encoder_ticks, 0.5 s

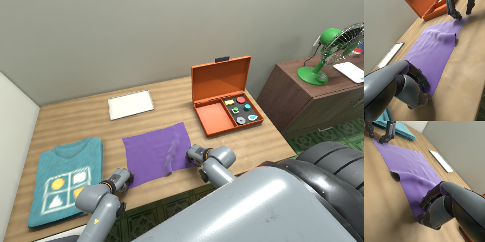R joints -36 16 -18 118 10 -42 -8, 341 -220 24, 1 0 -100, 95 31 1, 14, tips 17 31 124, 25 62 125, 6 62 125, -14 63 121. L joints -9 30 -44 108 12 -45 4, 392 85 17, -1 1 -100, -75 66 2, 15, tips 17 -31 124, 25 -62 124, 6 -62 124, -14 -63 121. Torso joints 811. Base. Camera 113 -35 756, 52 -28 -81, -47 -88 0
1638,2230,1841,3390,2161,1571,1960,14,17,31,124,25,62,125,6,62,125,-14,63,121,1944,2387,1550,3280,2187,1539,2098,15,17,-31,124,25,-62,124,6,-62,124,-14,-63,121,811,0,0,2048

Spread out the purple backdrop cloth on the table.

1638,2240,1845,3371,2176,1593,1954,14,16,31,124,25,62,125,6,62,125,-14,63,121,1947,2386,1549,3274,2187,1535,2097,16,17,-31,124,25,-64,125,6,-63,125,-14,-63,121,810,0,0,2048
